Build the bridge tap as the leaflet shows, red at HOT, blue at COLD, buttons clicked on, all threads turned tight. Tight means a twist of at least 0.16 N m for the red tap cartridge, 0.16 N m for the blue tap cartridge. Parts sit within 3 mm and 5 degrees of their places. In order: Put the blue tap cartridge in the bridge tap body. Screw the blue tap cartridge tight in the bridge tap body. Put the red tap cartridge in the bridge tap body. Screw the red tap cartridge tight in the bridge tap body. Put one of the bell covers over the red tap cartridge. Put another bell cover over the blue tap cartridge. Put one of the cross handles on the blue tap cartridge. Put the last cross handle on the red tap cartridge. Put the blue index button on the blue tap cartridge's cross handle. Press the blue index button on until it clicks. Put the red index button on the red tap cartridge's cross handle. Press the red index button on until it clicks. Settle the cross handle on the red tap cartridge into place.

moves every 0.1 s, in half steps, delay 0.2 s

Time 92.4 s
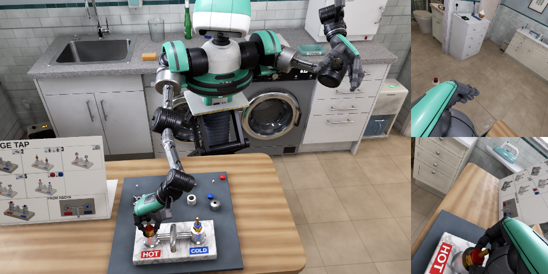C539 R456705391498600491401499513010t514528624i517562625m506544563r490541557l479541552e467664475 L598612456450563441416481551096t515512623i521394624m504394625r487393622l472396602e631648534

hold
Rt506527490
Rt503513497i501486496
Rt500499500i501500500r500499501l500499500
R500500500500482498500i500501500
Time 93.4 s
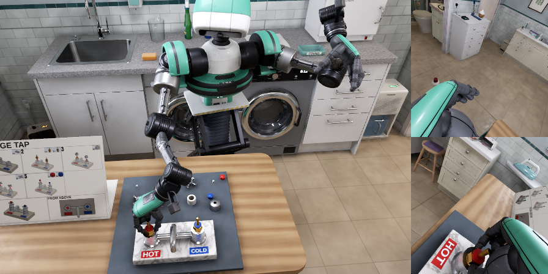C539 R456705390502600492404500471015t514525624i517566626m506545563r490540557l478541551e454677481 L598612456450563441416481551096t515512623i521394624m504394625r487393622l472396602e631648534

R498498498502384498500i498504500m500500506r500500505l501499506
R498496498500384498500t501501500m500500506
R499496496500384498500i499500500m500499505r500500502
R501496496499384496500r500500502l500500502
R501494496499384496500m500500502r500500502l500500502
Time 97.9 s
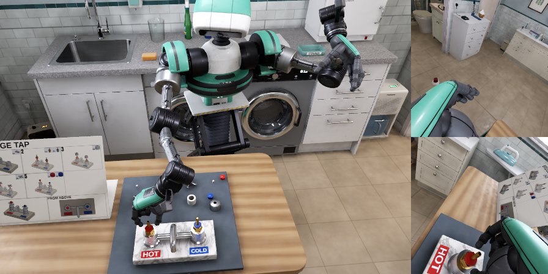C539 R457696392501599490400501501027t511518624i517576625m507544568r490541560l478540553e460669477 L598612456450563441416481551096t515512623i521394624m504394625r487393622l472396602e631648534

R498506545489438493500t502497500m500500504r500498503l501499503e405574561
R500512546487434492500r500500502e404564571
R500514548487432492500r500500502l500499502
R501516550489430493500l500500502
R501516550490430497500r500500501
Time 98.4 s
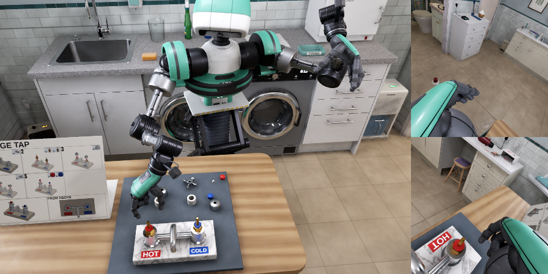C539 R457696403514598483414503449037t515511624i515583626m507543574r490540565l479539558e437686493 L598612456450563441416481551096t515512623i521394624m504394625r487393622l472396602e631648534

R502516548492430499500
R502518548494430503500
R502520548497430506500
R504522548499432510500
R504524548500432514500
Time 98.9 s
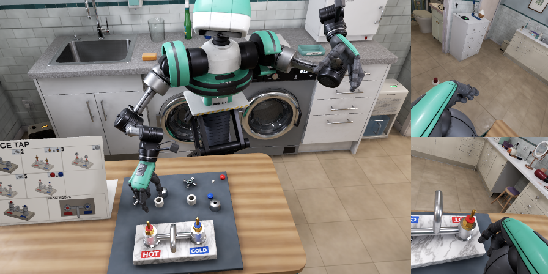C539 R458701416521597489462497407037t515511624i515583626m507543574r490540566l479539559e418689513 L598612456450563441416481551096t515512623i521394624m504394625r487393622l472396602e631648534

R504526548500432518500
R504526548501432520500
R505526552501432520500
R506528562501432520500
R507526570502440516500
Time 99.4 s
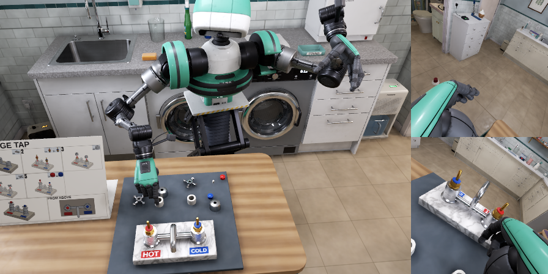C539 R459708430508600498523496403037t515511624i515583626m507543574r490540566l479539559e408685524 L598612456450563441416481551096t515512623i521394624m504394625r487393622l472396602e631648534

R506522574501454510500
R504514558501472504500
R500508528500488502500
R499502506
hold
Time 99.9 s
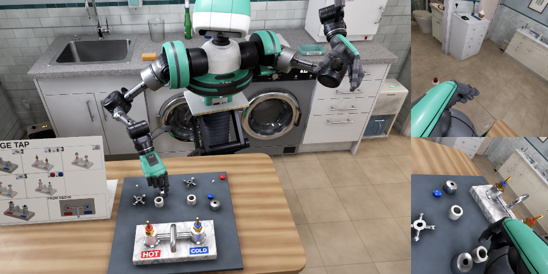C539 R460713445500600499556499417037t515511624i515583626m507543574r490540566l479539559e405684535 L598612456450563441416481551096t515512623i521394624m504394625r487393622l472396602e631648534

hold
R502516500t500505500i499496500
R502534502502500500500
R502542502i500496500
R500540500t500504500i500495500
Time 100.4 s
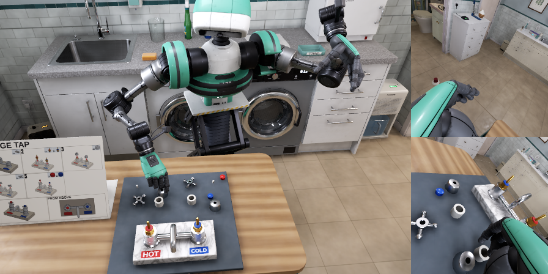C539 R460716445500600500556500417033t515514624i515580626m507543574r490540566l479539559e405685535 L598612456450563441416481551096t515512623i521394624m504394625r487393622l472396602e631648534

R500532500i500495500
R500520500t500504500i500494500
R500510500t500504500i500494500
Rt500499500i500494500
Ri500497500
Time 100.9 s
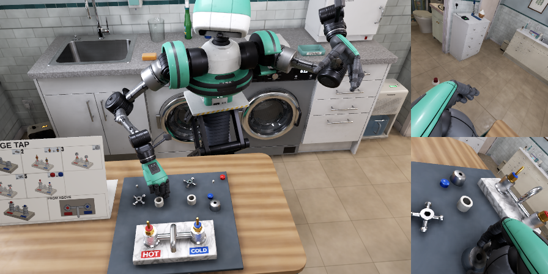C539 R460723445500600501556501417024t515518624i515573626m507543574r490540566l479539559e406686537 L598612456450563441416481551096t515512623i521394624m504394625r487393622l472396602e631648534

Rt501506499i501493498r500500499
Rt501514498i502487497m500500497r500500497l500501498
Rt501519496i502483495l501500497
R500496500m500500497r500500497l501501497
R500488500t501518497i502483496m500500497r500500497l501501497
R500476498500502500500t501515498i502485497m500500497r500500497
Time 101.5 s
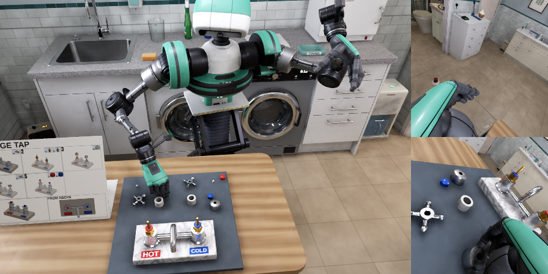C539 R460724444500600501556501417022t515519624i515569625m507543571r490540563l479539557e406686537 L598612456450563441416481551096t515512623i521394624m504394625r487393622l472396602e631648534

R498450484500510500500t501509499i502491498m500500497r500500497l500500498
R494426467500520500500t501507499i502492498m500500497r500500497l500500498
R486420441500532500500i501492498m500500497l500500498
R481426418500540500500m500500497r500501498l500501498
R479430404500546500500t501510498i501491498m500501498
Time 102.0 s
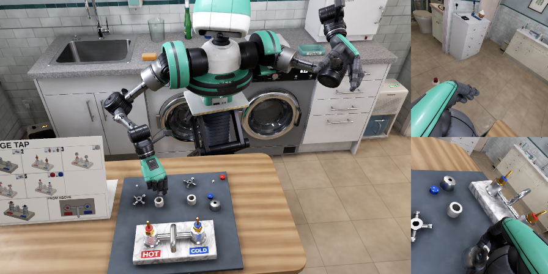C539 R459712440500600501547500412023t515519624i515570625m507543567r490540559l479540553e405682529 L598612456450563441416481551096t515512623i521394624m504394625r487393622l472396602e631648534

R477432402500546500500t500512498i501489498m500501498l500501499
R477436400498548500500t501514497i502487497r499501499l500501499
R479442398498548500500t501515497i502485496m500501499
R478452394498544502500t501517497i503483496
R478464394498540502500t501517497r500501499
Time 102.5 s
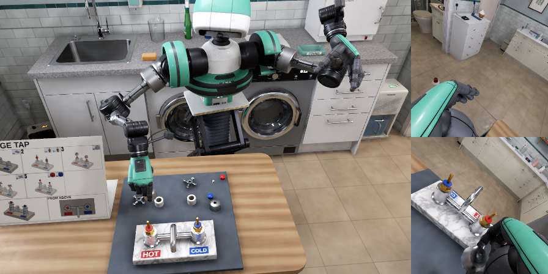C539 R453694415501600501507501400022t515519624i515570625m507544563r490541557l478542551e413675505 L598612456450564441416481551096t515512623i521394624m504394625r487393622l472396602e631648534

R482484408498528502500
R488502427498516500500r500502499
R495508458
R498504486
Rt501515497i501485496
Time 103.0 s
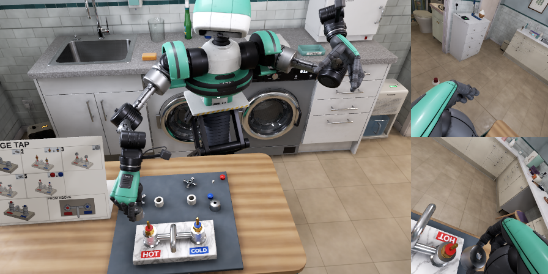C539 R448689391501600501481501402022t515520624i516570625m507545563r490543556l478542551e427672490 L598613456450564441416481551096t515512623i521394624m504394625r487393622l472396602e631648534

Rt501509499i501491498m500500499
Rt500507499i500492498
Rt501508499m499500500
R504500499m500500501
R522500499r500500501
